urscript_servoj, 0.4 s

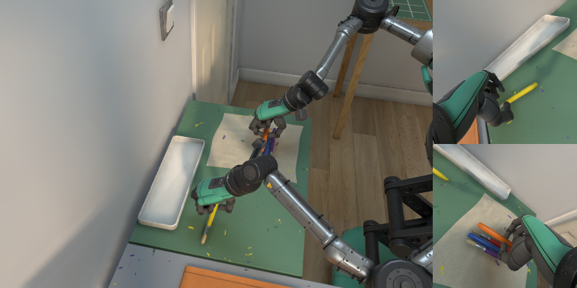R joints 117 36 -110 110 -123 67 -94, 562 -64 43, 0 1 -100, 100 -1 0, 2, tips 18 34 106, 19 57 108, 7 45 63, -10 43 56, -22 42 51. L joints 72 47 -54 93 48 -72 35, 650 229 39, -1 0 -100, -100 5 1, 13, tips 17 -27 107, 18 -67 108, 6 -43 74, -10 -40 66, -22 -39 59. Torso joints 152. Base. Camera 521 812 834, 15 -71 -69, -97 -23 2
servoj([2.0411, 0.6288, -1.9272, 1.9232, -2.1495, 1.1649, -1.6483]) # right
rq_move(249) # right
set_thumb([0.018, 0.034, 0.106]) # right
set_index([0.019, 0.057, 0.108]) # right
set_middle([0.007, 0.045, 0.063]) # right
set_ring([-0.010, 0.043, 0.056]) # right
set_little([-0.022, 0.042, 0.051]) # right
servoj([1.2612, 0.8241, -0.9374, 1.6218, 0.8459, -1.2515, 0.6133]) # left
rq_move(220) # left
set_thumb([0.017, -0.027, 0.107]) # left
set_index([0.018, -0.067, 0.108]) # left
set_middle([0.006, -0.043, 0.074]) # left
set_ring([-0.010, -0.040, 0.066]) # left
set_little([-0.022, -0.039, 0.059]) # left
set_torso([0.152])
set_base([0.000, 0.000, 0.0000])

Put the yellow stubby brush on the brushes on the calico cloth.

servoj([1.9976, 0.6430, -1.9609, 1.9809, -2.2381, 1.1562, -1.5835]) # right
rq_move(255) # right
set_thumb([0.018, 0.037, 0.105]) # right
set_index([0.019, 0.053, 0.106]) # right
set_middle([0.007, 0.044, 0.064]) # right
set_ring([-0.011, 0.043, 0.056]) # right
set_little([-0.021, 0.041, 0.051]) # right
servoj([1.2043, 0.8007, -0.9578, 1.5825, 0.7878, -1.1825, 0.6383]) # left
set_thumb([0.017, -0.026, 0.107]) # left
set_index([0.017, -0.068, 0.108]) # left
set_little([-0.021, -0.039, 0.059]) # left
set_base([0.000, 0.000, 0.0001])
